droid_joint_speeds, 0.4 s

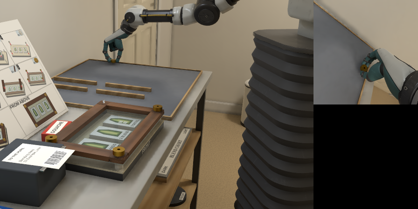R joints 40 38 39 28 -49 1, 527 -638 30, -1 0 -100, 87 -49 -1, 18, tips 15 29 125, 23 62 125, 7 62 126, -9 40 59, -21 39 53. Torso joints 389. Base. Camera 717 977 434, -22 -91 -35, -97 22 3

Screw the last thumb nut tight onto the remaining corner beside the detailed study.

[-0.18, 0.18, 0.66, 0.16, -0.46, 0.10, 0.96, 0.001, -0.012, 0.003, 0.001, 0.003, 0.000, -0.002, 0.003, 0.000, 0.000, 0.002, 0.000, 0.000, 0.000, 0.000, 0.000, 0.000, 0.000, 0.000]
